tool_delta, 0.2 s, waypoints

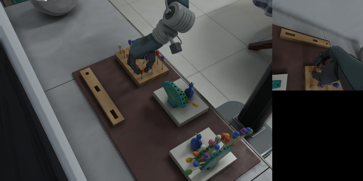R 17 627 582, 0 100 -2, -100 0 -3, 12, tips 15 33 124, 24 60 125, 6 60 125, -10 40 66, -21 39 60. Base. Camera 1585, 0 79 62, 100 0 0

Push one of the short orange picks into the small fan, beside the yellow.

R500499502500500500495t500502500i500496500m500496500r500500500l499500500 B500500500
